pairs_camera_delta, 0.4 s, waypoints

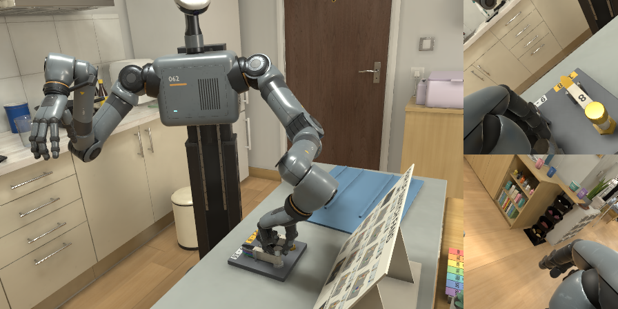R -449 -23 950, 8 94 35, -9 35 -93, 96, tips 17 -13 122, 29 106 123, 6 107 125, -18 107 121. L 116 232 890, 7 94 34, 84 12 -52, 16, tips 17 -30 123, 25 -63 125, 6 -62 124, -13 -42 57. Base. Camera 596, -7 -94 -34

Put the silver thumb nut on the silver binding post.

R: position x=+0 y=+0 z=+0 thumb thumb_x=+0 thumb_y=+0 thumb_z=+0 | L: position x=+0 y=-2 z=-2 grip=+6 thumb thumb_x=+0 thumb_y=+3 thumb_z=+0 index index_x=+0 index_y=-3 index_z=+0 middle middle_x=+0 middle_y=-3 middle_z=+0 ring ring_x=+0 ring_y=+1 ring_z=+1 | base forward=+0 left=+0 turn_left=+0.0
